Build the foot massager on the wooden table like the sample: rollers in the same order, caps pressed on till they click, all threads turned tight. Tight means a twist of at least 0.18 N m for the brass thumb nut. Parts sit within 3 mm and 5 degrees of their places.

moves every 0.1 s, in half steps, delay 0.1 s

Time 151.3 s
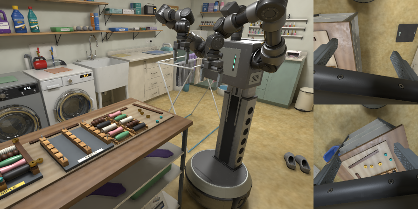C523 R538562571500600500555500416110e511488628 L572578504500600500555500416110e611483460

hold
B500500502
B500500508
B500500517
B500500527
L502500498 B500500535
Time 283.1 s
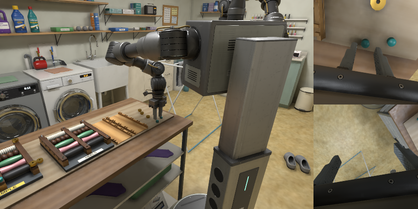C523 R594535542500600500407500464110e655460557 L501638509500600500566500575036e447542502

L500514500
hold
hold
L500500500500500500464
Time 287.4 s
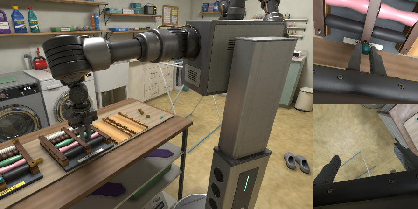C523 R593535542500600500407500464110e655460557 L422621429500600500566500575018e440523379

L500530500
L500524500
L500518500
L500512500
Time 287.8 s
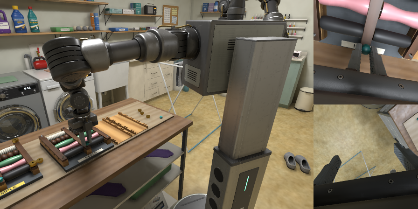C523 R593535542500600500407500464110e655460557 L422626429500600500566500575018e439524380

L502510500
hold
hold
hold
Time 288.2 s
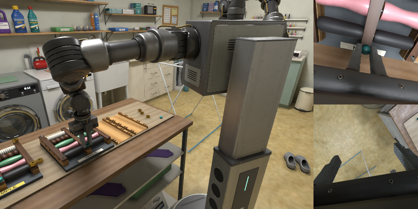C523 R593535542500600500407500464110e655460557 L422628429500600500566500575018e438524381

hold
L500500500
L500502500500500500510
hold
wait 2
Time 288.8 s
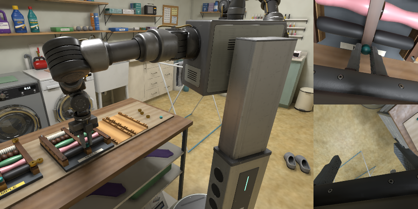C523 R593535542500600500407500464110e655460557 L422629429500600500566500575028e438524381

L500498502
L500486500
L500474500
L500476498
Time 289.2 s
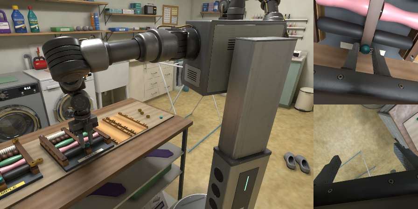C523 R593535542500600500407500464110e655460557 L422626429500600500566500575028e439524380

hold
hold
hold
hold
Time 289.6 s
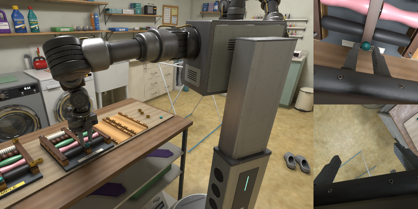C523 R593535542500600500407500464110e655460557 L422625429500600500566500575028e439523380

hold
L502500500500500500472
hold
hold
hold
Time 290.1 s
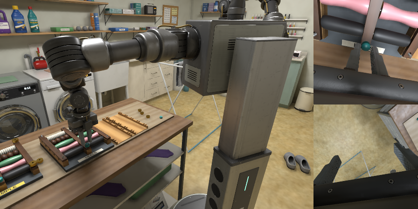C523 R593535542500600500407500464110e655460557 L422625429500600500566500575007e439523380

hold
hold
L500502502
L500508502
L500514500
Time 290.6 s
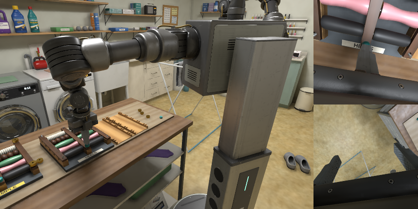C523 R593535542500600500407500464110e655460557 L422625429500600500566500575000e439524380

L500518498e498508502
L500524498
L500532498
L500534500
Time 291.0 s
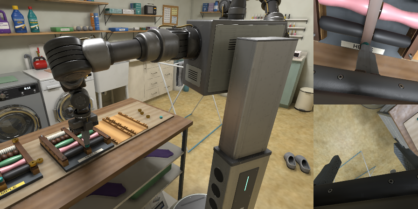C523 R594535542499600500407499464110e655460558 L422626429499600500566501575000e439524381

hold
L500534498
hold
hold
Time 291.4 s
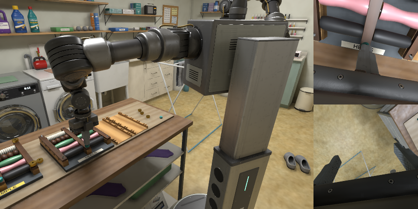C523 R595535542499600500407499463110e655460558 L422626429498600500566501575000e439524381

L500506498
L505482503501500496536
L529476531
L558480562e476500534
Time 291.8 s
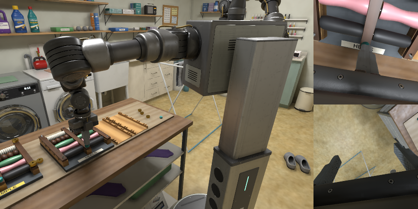C523 R593535542500600500407500464110e655460557 L422626429500600500566500575000e439524380

L578492580e459504560
L582496587e451502580
L580500590e445498597
L576502588
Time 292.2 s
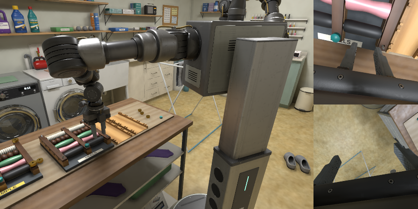C523 R594535542500600500407500464110e655460557 L437623445500600500566500575036e429524395

L577502586
L580500590
L574498593
L567498598
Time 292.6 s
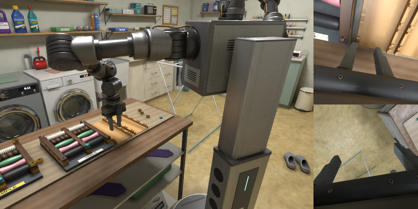C523 R593534542500600500407500464110e655460557 L452623463500600500566500575036e420524424

L566500599
L569502596
L576500588
L585500582
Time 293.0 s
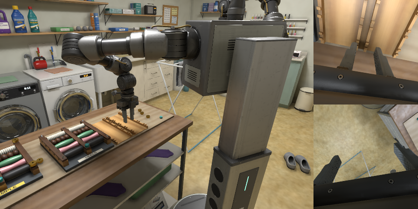C523 R593535542500600500407500464110e655460557 L465623482500600500566500575036e421526456

L592498577
L595500572e564504652
L591500575e573492644
L584500581
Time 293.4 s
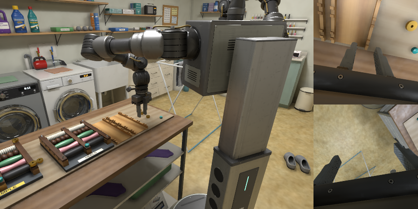C523 R593535542500600500407500464110e655460557 L484623498500600500566500575036e433527487

L581500585
L579502586
L574516581
L566532570
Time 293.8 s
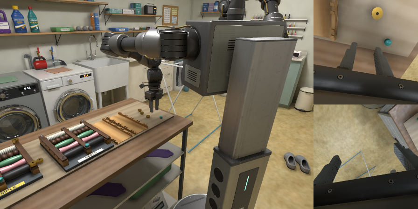C523 R593535542500600500407500464110e655460557 L498623512500600500566500575036e444527503

L542544546e547530537
L519546523
L503530504
L500512498
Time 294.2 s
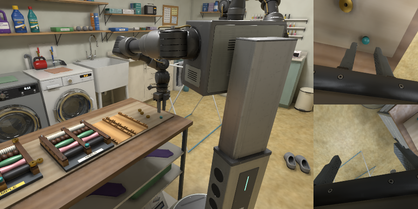C523 R594535542500600500407500464110e655460557 L507632523500600500566500575036e455534512

hold
hold
hold
L498530500
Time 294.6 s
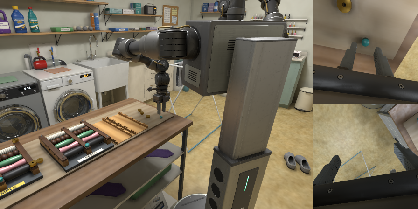C523 R593535542500600500407500464110e655460557 L507632523500600500566500575036e455534511

L498556500
L498552498
L500524500
hold
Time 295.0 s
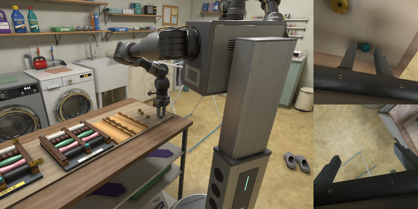C523 R593535542500600500407500464110e655460557 L507641523500600500566500575036e456541510

hold
hold
L500500500500500500464
hold
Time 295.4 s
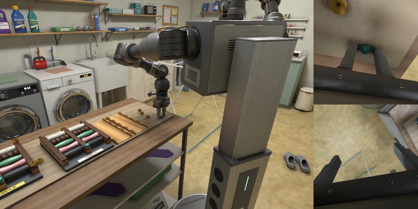C523 R594535542500600500407500464110e655460557 L507641523500600500566500575036e456541510

L500502500
hold
hold
hold
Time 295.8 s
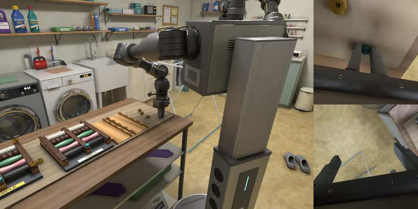C523 R593535542500600500407500464110e655460557 L507641523500600500566500575018e456541510

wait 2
L500486500
L498466498
L495434497
L486416493
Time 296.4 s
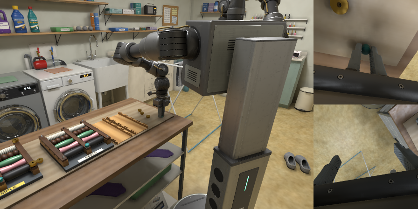C523 R593535542500600500407500464110e655460557 L507637523500600501566500575018e454537510

L457420482e458428476
L426442468
L404468459
L395486455
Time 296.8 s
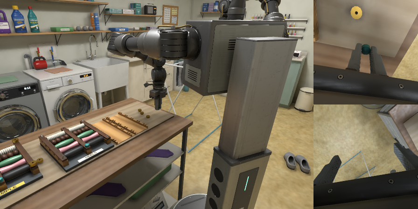C523 R594535542500600500407500464110e655460557 L500624520500600501566500575018e447526506

L393496455
L395500455
L397500456
L397498456e446486389
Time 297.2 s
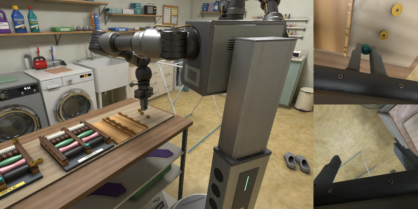C523 R593535542500600500407500464110e655460557 L476622509500600500566499575018e428524479

L395496457e457484391
L393498455e465488389
L395498455e474492395
L397498456
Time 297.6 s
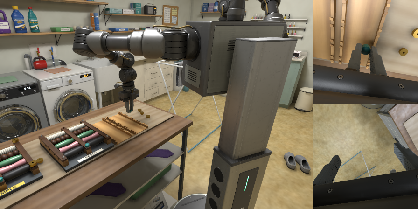C523 R593534542500600500407500464110e655460557 L455621500500600500566499575018e421521457

L395498457
L395496457
L395498455
L397498456
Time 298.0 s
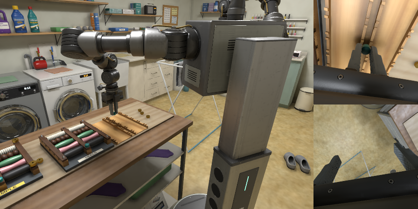C523 R593535542500600500407500464110e655460557 L434621492501600500566499575018e419521439

L397498456
L397498456
L397498456e501496465
L395498457e501494477
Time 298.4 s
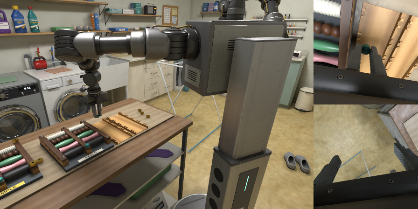C523 R593535542500600500407500464110e655460557 L413621482501600500566499575018e419521429

L395498458
L395498457
L399498458
L406498460
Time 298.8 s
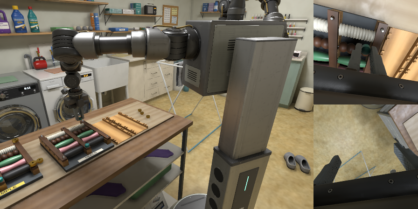C523 R593535542500600500407500464110e655460557 L392620474501600501566499575018e419521428

L424498469
L446498477
L471498490
hold
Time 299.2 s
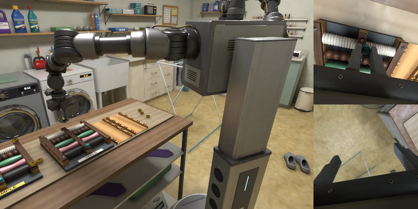C523 R593535542500600500407500464110e655460557 L378620468500600501566499575018e419522432

hold
hold
hold
L502512498
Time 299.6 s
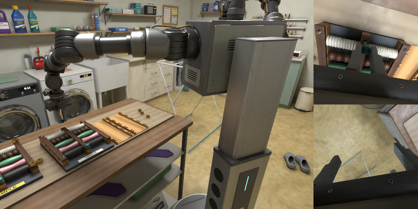C523 R593535542500600500407500464110e655460557 L378620468500600500566500575018e419522432

L502522498
L502530498
L500530502
L500524500
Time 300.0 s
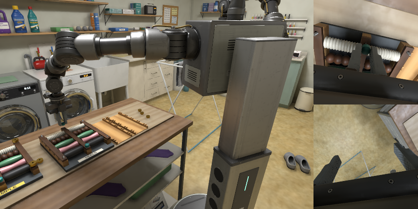C523 R593535542500600500407500464110e655460557 L378625467500600500566500575018e419524433

L500516500
L500512500
L500510500
hold
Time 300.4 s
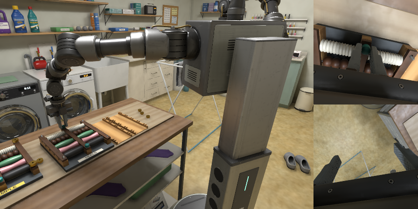C523 R593535542500600500407500464110e655460557 L378628467500600500566500575018e419525435

hold
hold
L500500500
L500502500500500500510
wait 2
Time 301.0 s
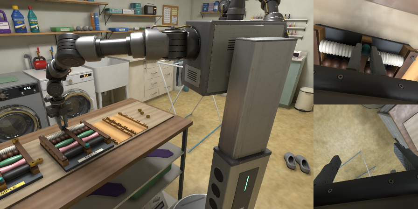C523 R593535542500600500407500464110e655460557 L378629467500600500566500575027e419525435

hold
L502498500
L502484500
L500474500
L500476500
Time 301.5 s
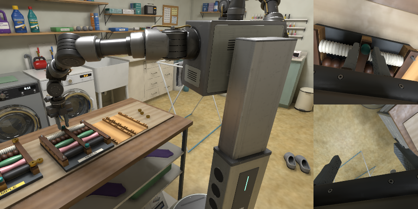C523 R593535542500600500407500464110e655460557 L378627468500600500566500575028e419524434

hold
hold
hold
hold
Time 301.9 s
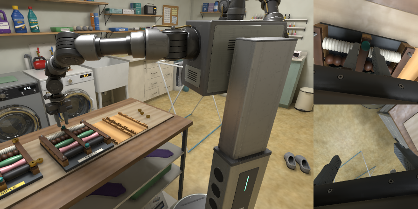C523 R593535542500600500407500464110e655460557 L378625467500600500566500575028e419524433

hold
L502500500500500500472
hold
hold
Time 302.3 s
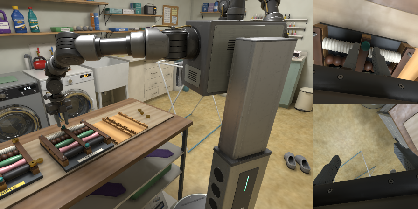C523 R593535542500600500407500464110e655460557 L378625467500600500566500575018e419524433

hold
hold
hold
L500502500
L500508500
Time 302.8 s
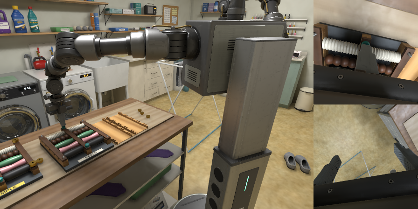C523 R593535542500600500407500464110e655460557 L378625467500600500566500575000e419524433

L500514500
L500518500
L500524500
L500532500
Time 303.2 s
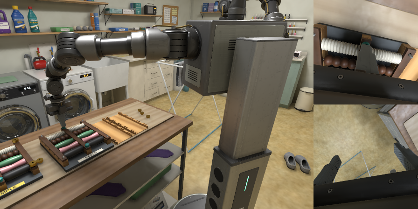C523 R594535542499600500407500464110e655460557 L378626467499600501566500575000e419525434

L500534500
hold
hold
L500506498
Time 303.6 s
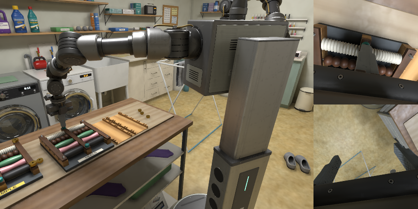C523 R595535541499600500407499463110e655460557 L378626467499600501566500575000e419525434

L504482501499500496540
L534476517500496498500
L571480536500490500500
L599490545500484500500
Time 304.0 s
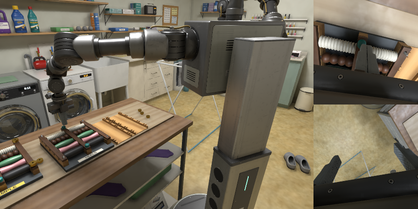C523 R592535542500600500407500464110e655460557 L382624470500600500565500576007e419523432

L605494552500482500500
L601500553500480498500
L597504553500480498500
L598504551500480498500
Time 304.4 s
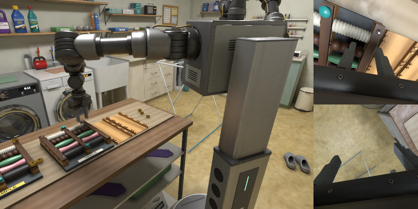C523 R593535542500600500407500464110e655460557 L404623481500600500553500585040e419523431

L600498551502480500500e497500535
L605496552502478500500e498498547
L605498554500478500500
L603502552500480498500
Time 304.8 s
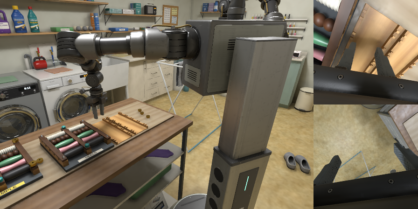C523 R594535542500600500407500464110e655460557 L425623491499600500540500592040e419523439

L598502551500480498500
L598502551500478498500
L603500552500478498500e512504587
L603498552500480500500
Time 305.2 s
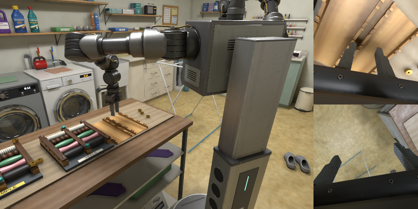C523 R593535542500600500407500464110e655460557 L444623502500600500527500596040e420525455

L603498552500480500500
L601500553500480500500
L600502551500478498500
L600502551500478498500e543510599
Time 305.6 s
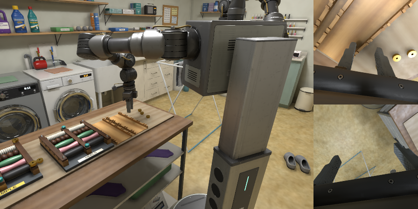C523 R593535542500600500407500464110e655460557 L465623512500600500513500599040e426527474

L598504549500480500500e551512600
L593518546500480500500e556518594
L582534540500482500500
L552544526500484500500
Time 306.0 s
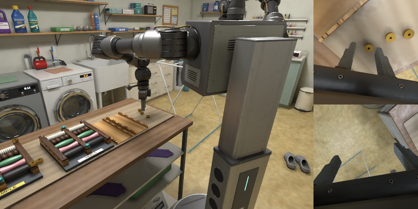C523 R594535542500600500407500464110e655460557 L483627522500600500499500600040e437531493

L523544512502490500500
L502530502502494500500
hold
hold
